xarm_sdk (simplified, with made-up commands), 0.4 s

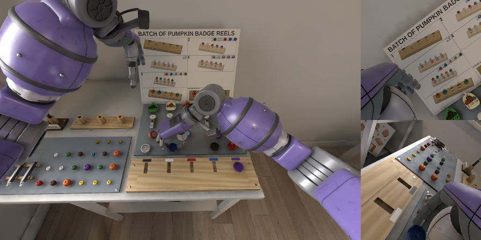R 437 26 27, 1 0 -100, -9 100 0, 26, tips 15 26 124, 24 67 126, 7 67 125, -10 40 63. L 563 125 236, -1 0 -100, -100 0 1, 96, tips 15 12 123, 21 -106 124, 4 -106 125, -13 -107 122. Base. Head 0 50. Camera 177 0 476, 64 0 -77, 0 -100 0
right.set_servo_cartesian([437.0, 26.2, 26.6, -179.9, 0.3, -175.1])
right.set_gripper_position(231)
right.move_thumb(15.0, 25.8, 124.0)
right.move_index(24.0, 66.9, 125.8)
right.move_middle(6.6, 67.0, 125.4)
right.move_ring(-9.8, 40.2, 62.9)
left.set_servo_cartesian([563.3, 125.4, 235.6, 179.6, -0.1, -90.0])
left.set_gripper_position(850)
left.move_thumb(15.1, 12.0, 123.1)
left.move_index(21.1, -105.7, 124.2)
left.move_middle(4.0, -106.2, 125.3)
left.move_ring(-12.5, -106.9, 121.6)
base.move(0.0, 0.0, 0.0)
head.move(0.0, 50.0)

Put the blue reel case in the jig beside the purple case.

right.set_servo_cartesian([420.1, -6.0, 38.9, -179.9, 0.4, -176.2])
right.set_gripper_position(99)
right.move_thumb(15.1, 30.4, 122.8)
right.move_index(23.7, 62.7, 125.4)
right.move_middle(6.5, 63.8, 124.9)
right.move_ring(-9.9, 41.0, 60.2)
base.move(0.0, -0.1, 0.0)
